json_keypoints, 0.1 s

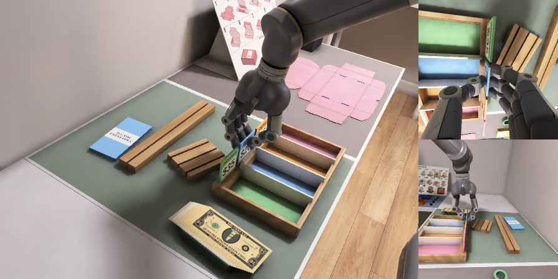R 538 -152 92, 13 -1 -99, 99 -5 13, 3, tips 0 -15 175, 30 11 178, 0 11 178, -30 10 178. Camera 330 522 602, 33 -73 -60, -87 -48 10
{"arm": {"points": [522.2, -150.4, 211.2, 527.1, -151.4, 90.8, 549.5, -152.6, 93.8], "thumb": [0.0, -15.4, 175.4], "index": [30.3, 11.5, 177.5], "middle": [0.0, 10.6, 178.0], "ring": [-30.3, 9.9, 178.0]}}

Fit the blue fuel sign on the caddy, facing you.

{"arm": {"points": [522.1, -150.1, 210.9, 517.9, -150.6, 89.2, 558.5, -152.8, 94.7], "thumb": [0.0, -29.4, 175.4], "index": [30.3, 24.5, 177.5], "middle": [0.0, 25.6, 178.0], "ring": [-30.3, 24.9, 178.0]}}
